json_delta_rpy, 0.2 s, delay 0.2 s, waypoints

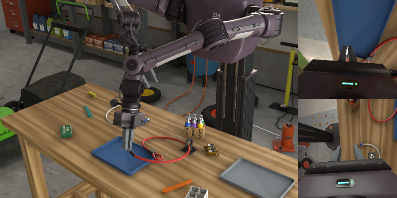R 363 -141 165, -16 38 -91, 98 -1 -17, 40. L 666 10 64, 37 14 -92, -93 13 -36, 9. Base. Camera 1419 836 778, -66 -62 -43, -67 74 -5

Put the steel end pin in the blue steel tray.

{"right": {"position": {"x": 0.7, "y": 1.2, "z": -0.3}}, "left": {"position": {"x": -28.5, "y": -48.9, "z": -16.6}, "rotation": {"roll": 6.0, "pitch": -0.5, "yaw": -11.9}, "grip": 0.00}, "base": {"forward": 0.4, "left": 0.0, "turn_left": 0.0}}
